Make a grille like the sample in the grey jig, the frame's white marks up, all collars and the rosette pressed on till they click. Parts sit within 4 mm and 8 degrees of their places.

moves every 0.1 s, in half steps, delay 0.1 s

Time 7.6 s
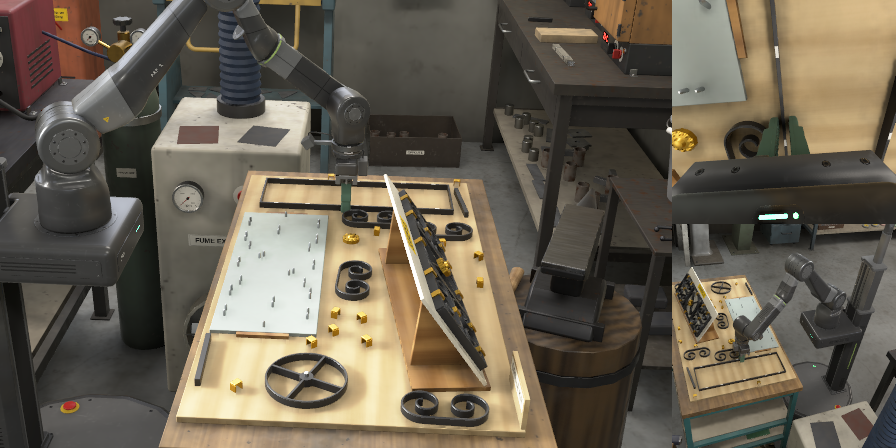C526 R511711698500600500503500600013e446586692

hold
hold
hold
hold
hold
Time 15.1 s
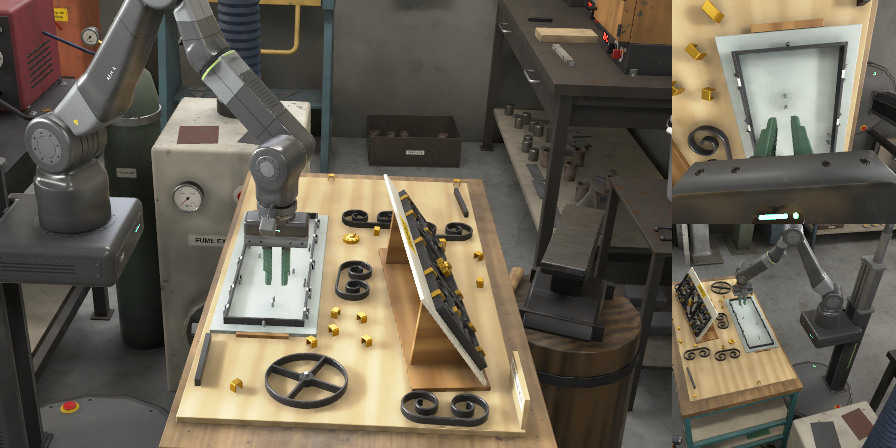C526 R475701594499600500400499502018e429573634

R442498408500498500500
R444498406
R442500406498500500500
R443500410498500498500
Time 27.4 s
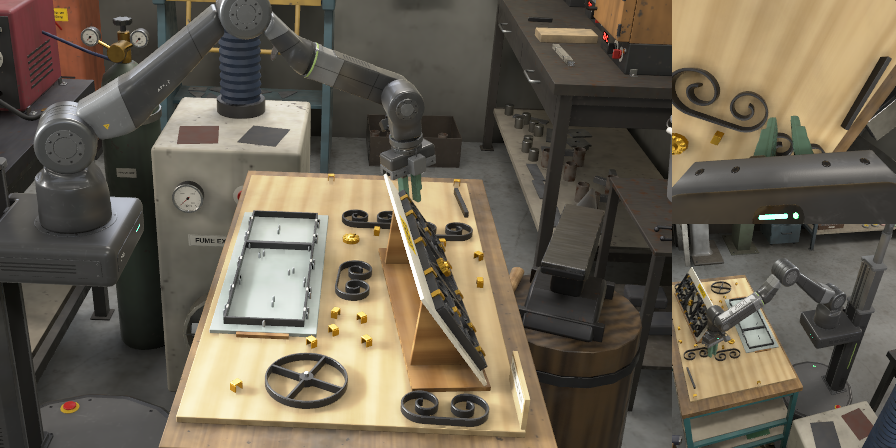C526 R553701692517598508590481540018e460601686

R581498547501534492500
R579500545503534492500
R574504542501532492500
R563512536501528494500
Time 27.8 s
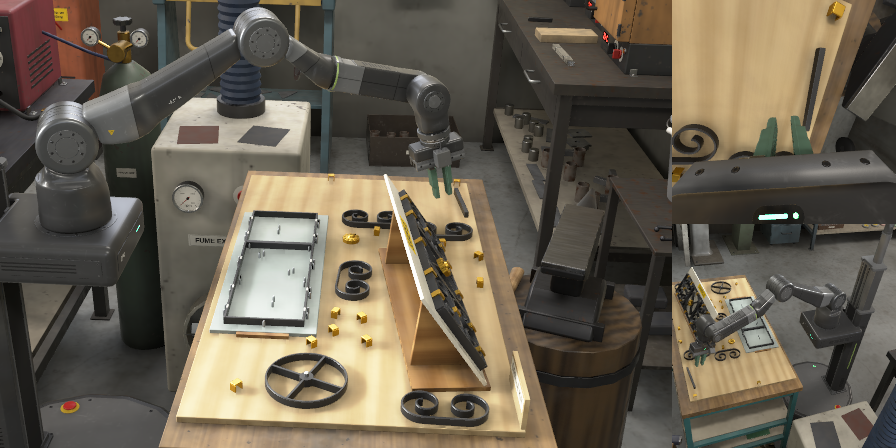C526 R569701701522597505596477518018e468620692

R538516523501518494500
R517518507501510496500
R504508501
R498504498
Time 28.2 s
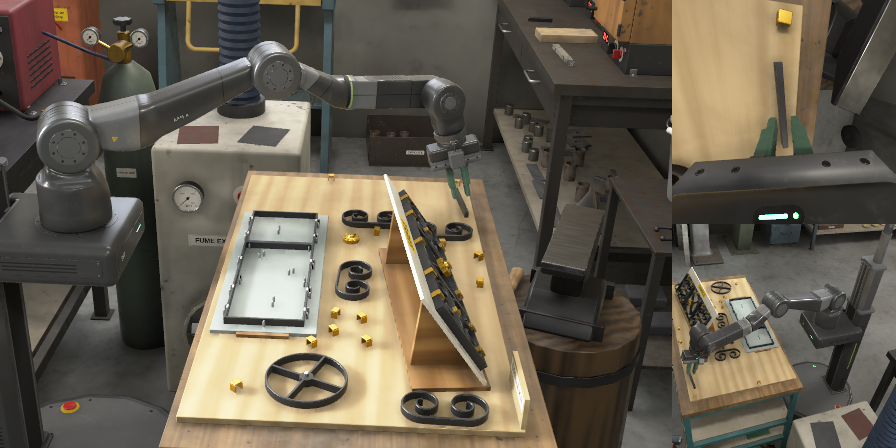C526 R577705706525597502597475506018e471632695

R498500498
hold
hold
hold
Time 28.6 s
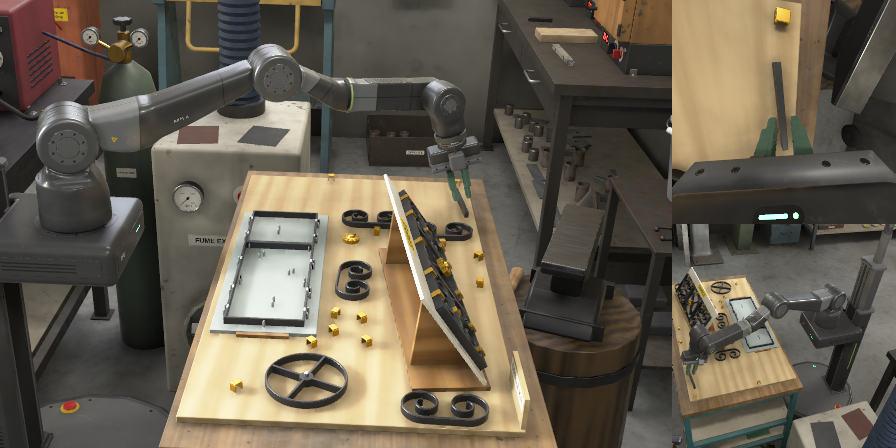C526 R577705706525597502597475506018e471632695

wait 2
R496498497
R497496495
hold
R496498497
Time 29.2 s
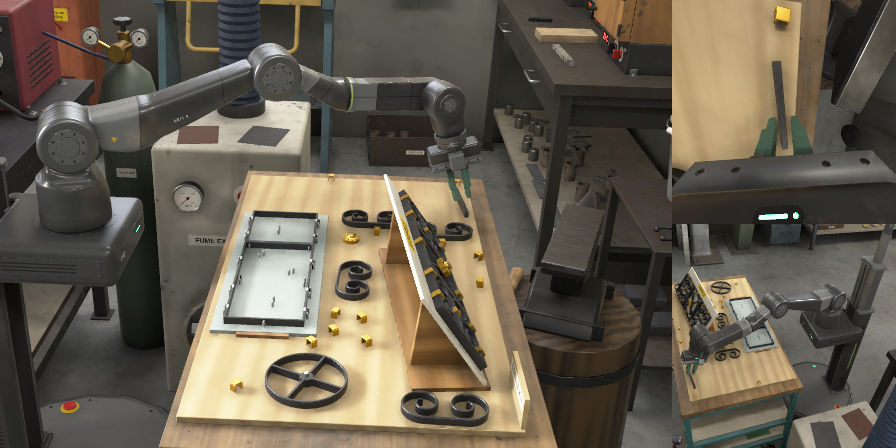C526 R577705705525597502597475506018e471631695

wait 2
R498504500500502498500
R498512500
R498516500
R498514498
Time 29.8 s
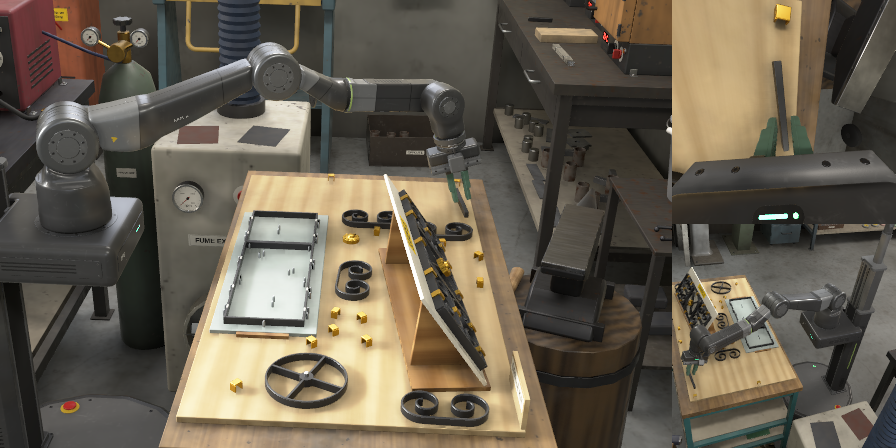C526 R577708706526597502596474506018e471632695

R498510498
R498504498
hold
R496498499
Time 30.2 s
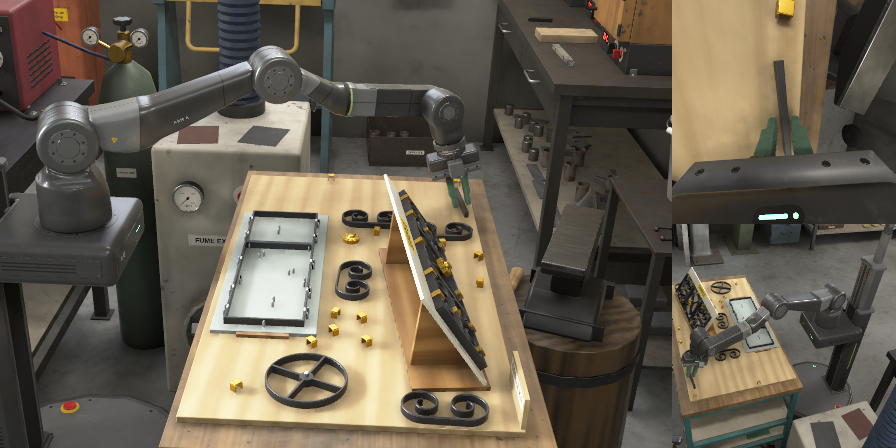C526 R577710705526597502596474506018e471633695

R496498499500500500482
hold
hold
hold
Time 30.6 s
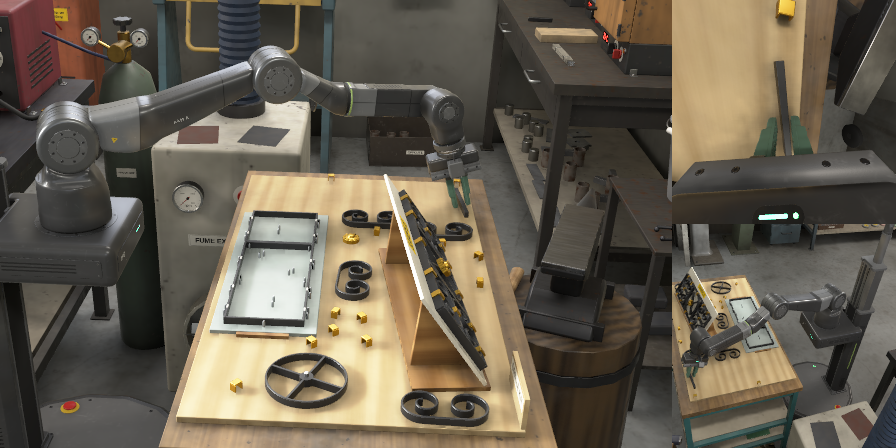C526 R577709706526597502596474506009e471633695

hold
hold
R498482498
R494464497
R484440487500496500500
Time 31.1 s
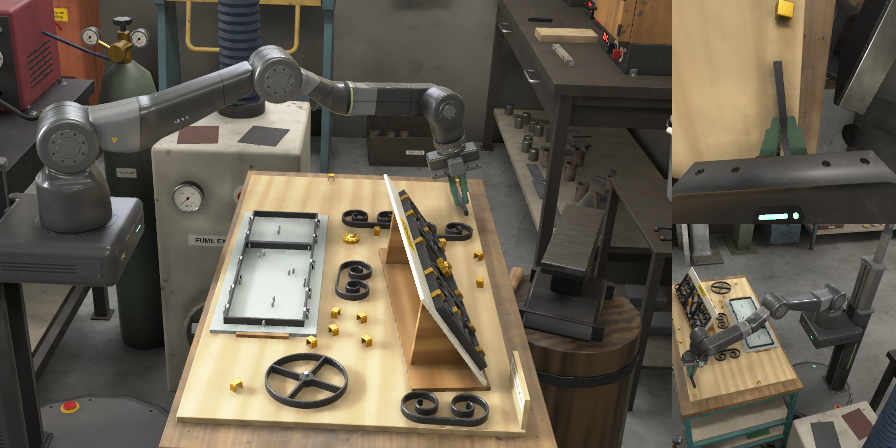C526 R577706705526597502596474506009e471631695

R471428472500488502500
R453426455499480504500
R437434442499474504500
R430438436499472506500
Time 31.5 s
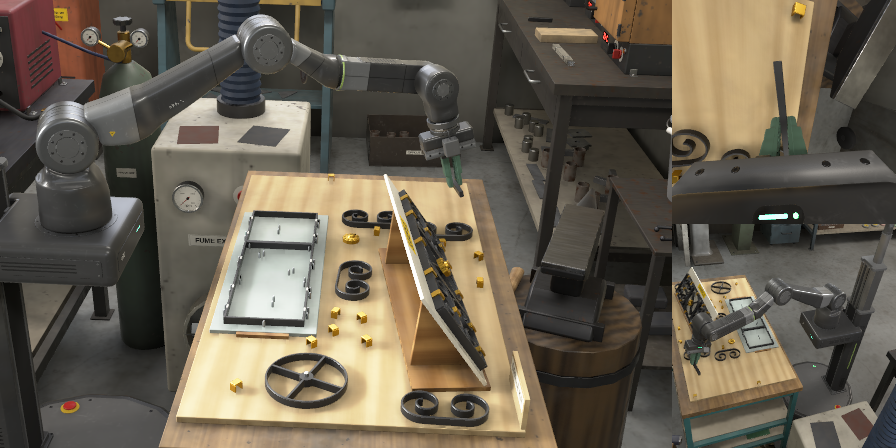C526 R567692697524597505595476519009e464609689

R429440434497472506500
R430444436497472506500
R431442434497470506500
R431442434497470506500
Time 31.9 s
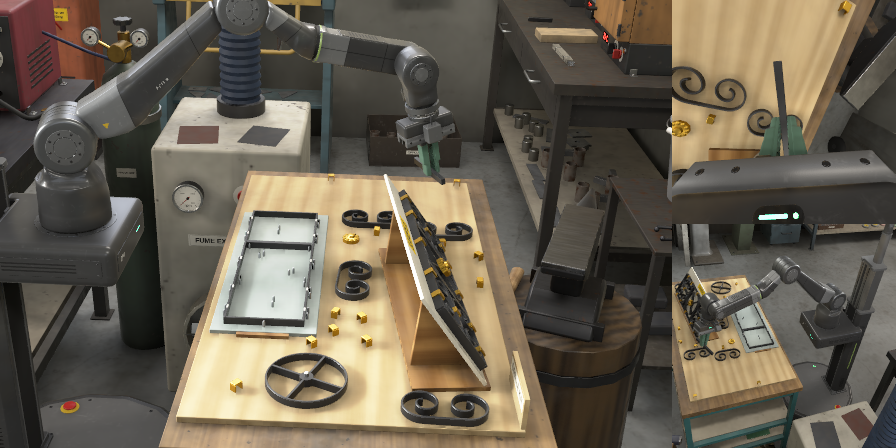C526 R552679682519598507589480540009e453590680

R431442434495472505500
R431442434495472505500
R431442434497470506500
R431442434497470506500
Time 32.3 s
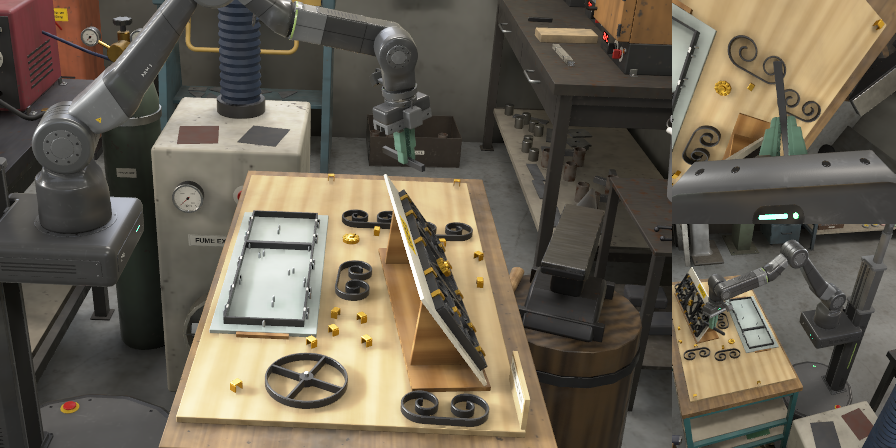C526 R535665666514599509577484562009e441577672

R429446432495470505500
R427460430493470505500
R424478427493468503500
R424502427493468503500
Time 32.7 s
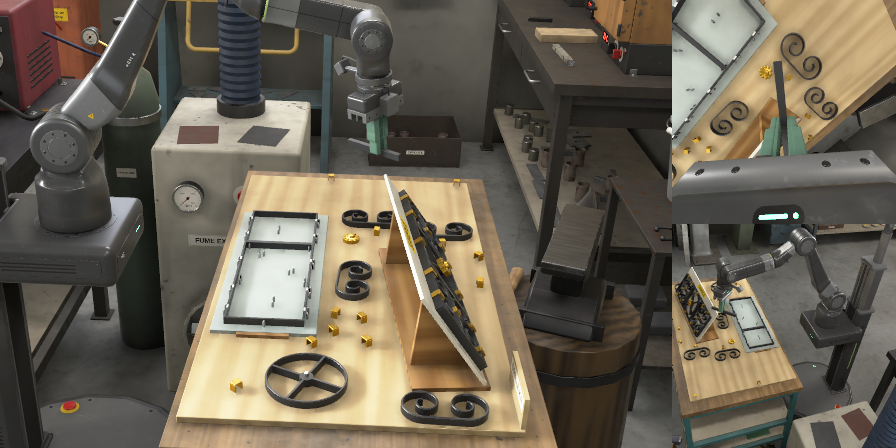C526 R519659651510599507560488579009e429568665

R426524427493468503500
R431546432495470503500
R434558437495472503500
R436564439493474503500
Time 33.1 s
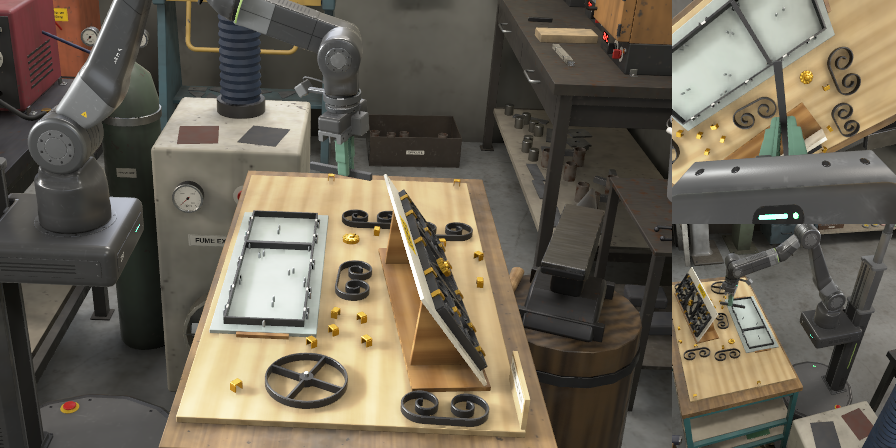C526 R505668638507600506543492590009e424565660

R437564442494474501500
R437566442494474501500
R438566440494474501500
R437566442496474501500
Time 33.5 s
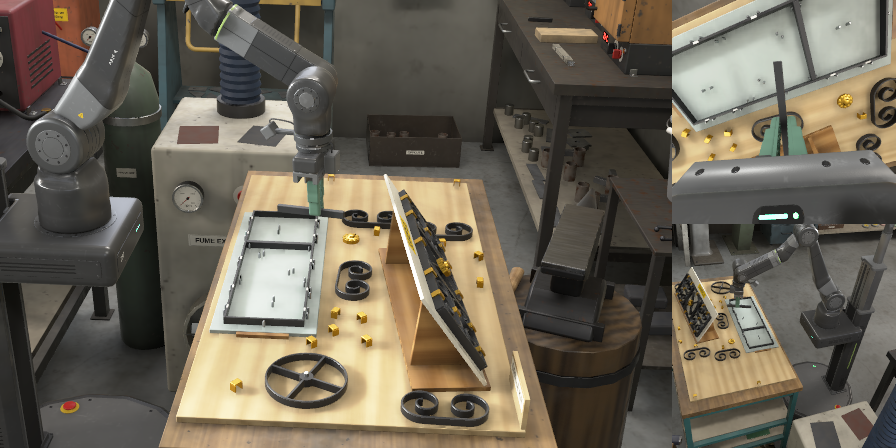C526 R492683625505600503524496597009e424566654

R439564444496476501500
R446560449494478499500
R455556457494480499500
R469542472496488501500
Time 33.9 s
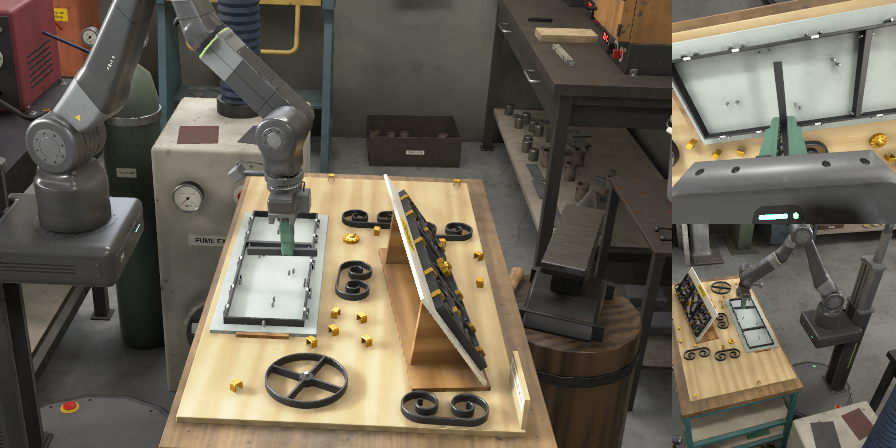C526 R480698612505600500505500600009e427568647

R484526487498494500500
R494514497
hold
hold
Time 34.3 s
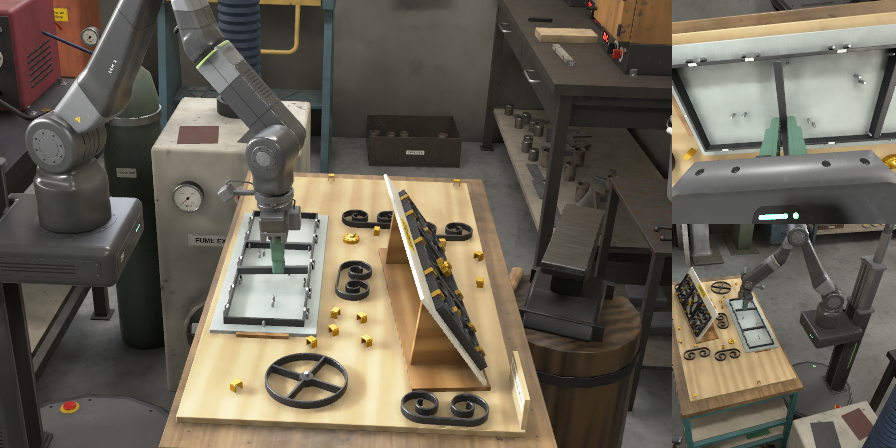C526 R479701611505600500504500600009e429570645

hold
R498498502
hold
R497504506
R497508508500502500500
R497510506
R495508503
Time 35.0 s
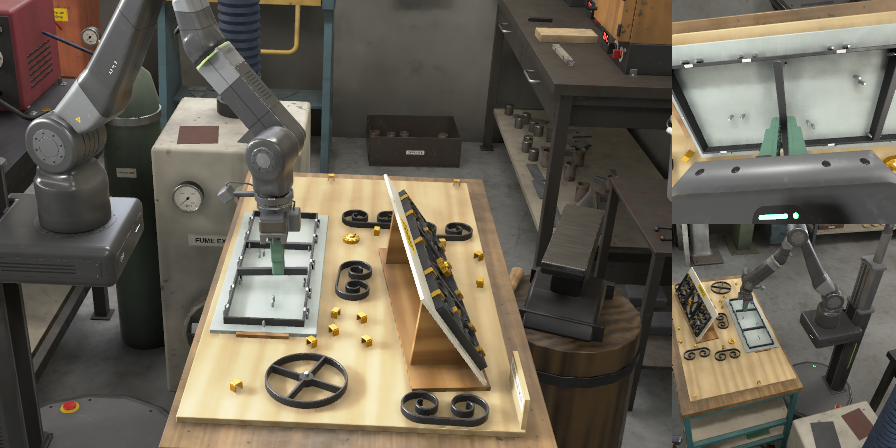C526 R478703612505600500505500600009e430571645

R494504501
R494502501
R496506501501500504500
R496510501501500506500
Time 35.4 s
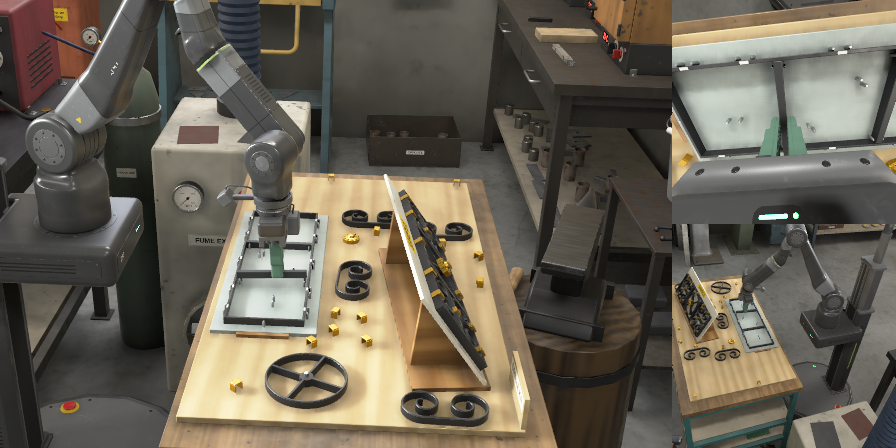C526 R478704612505600500505500600009e431571645

R496516501501500508500
R498516502
R498510502499500504500
hold
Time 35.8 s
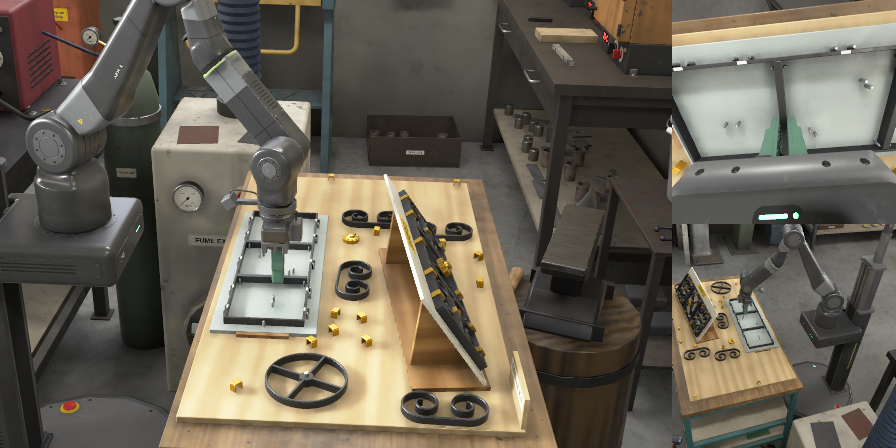C526 R478708612500600500505500600009e434574644

hold
R496502501500500502510
R496502501500500502506
hold
hold
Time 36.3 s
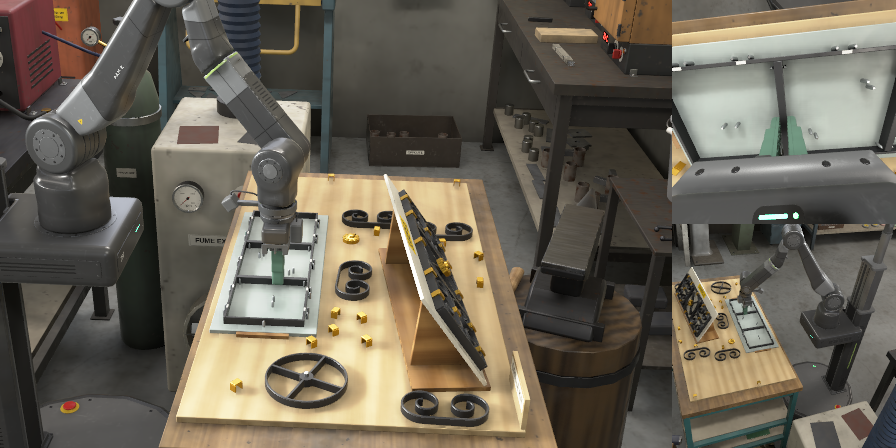C526 R478708612500600500505500600016e434574644

R500498502
hold
hold
hold
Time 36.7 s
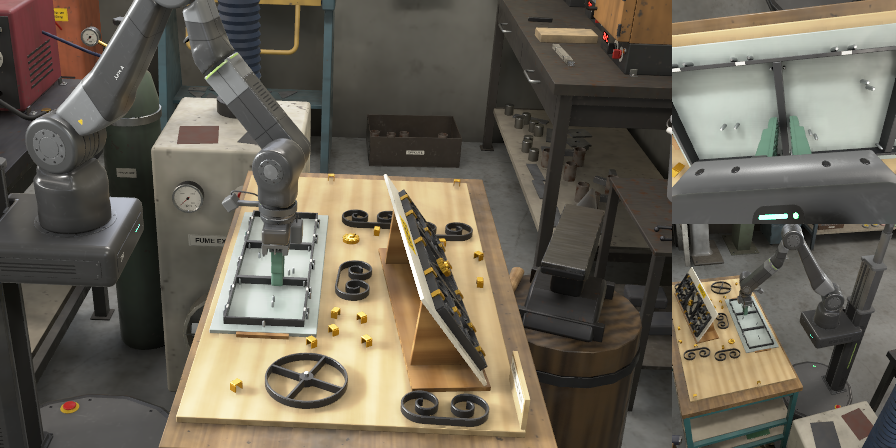C526 R478708612499600500505500600015e434574644

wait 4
R500500502
R499500504
hold
hold
hold
R498484500
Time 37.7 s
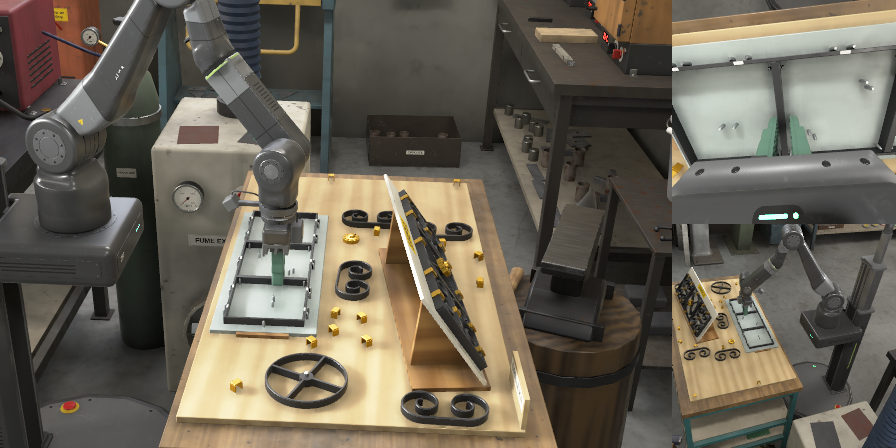C526 R478708613499600500505500600015e434574644

R502470500500500498524
R526466505501502496500
R555472510501504494500
R579482512499504492500
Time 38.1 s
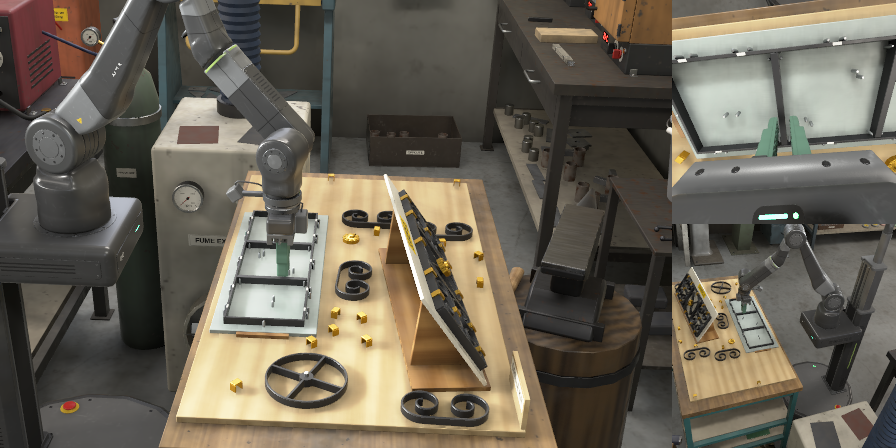C526 R487701614503600500507500600036e433573646

R591492513498504489500
R595498513500504490500
R593500513500504490500
R581506511498504489500
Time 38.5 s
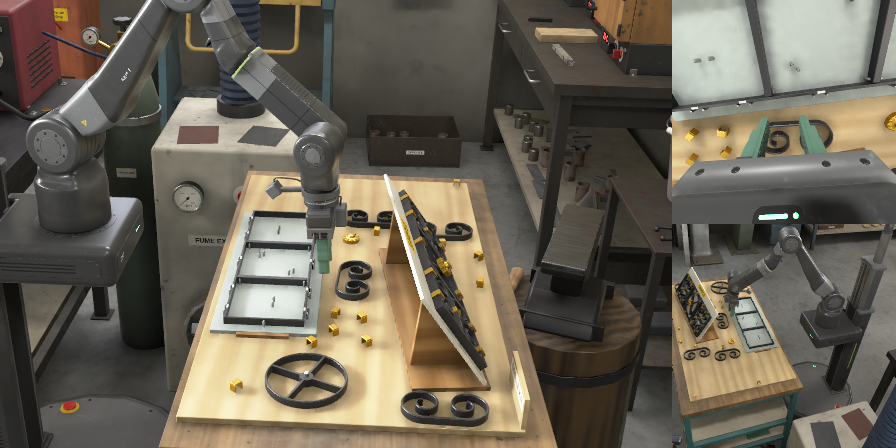C526 R505701616509600499509500600039e441578648

R565510510499504492500
R539514507
R516516503499500496500
R504512501
